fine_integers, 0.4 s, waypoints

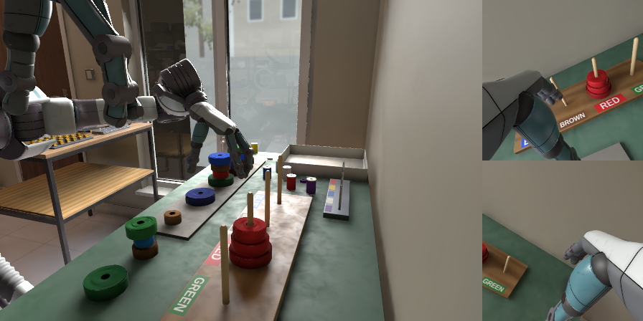R 784 -230 1215, 0 0 -100, 100 0 0, 119, tips 21 -14 152, 30 130 154, 6 130 155. L 749 202 1002, 2 -18 -98, -100 0 -2, 117, tips 22 11 153, 30 -127 155, 6 -127 155. Base. Camera 1054 -468 1246, -32 90 -29, 94 33 -1
78439,-23012,121453,-22210,-22200,-16,11900,2131,-1357,15191,2995,12958,15361,575,13026,15452,74857,20186,100183,21353,-21312,2192,11684,2158,1052,15260,2976,-12659,15460,620,-12686,15497,0,0,0

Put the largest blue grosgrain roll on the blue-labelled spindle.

78450,-22990,121416,-22218,-22201,7,11900,2125,-1353,15192,2996,12954,15362,572,13022,15453,64606,31385,92225,21350,-19567,3567,11706,2188,1139,15323,3020,-12628,15467,625,-12710,15495,7,-1,1
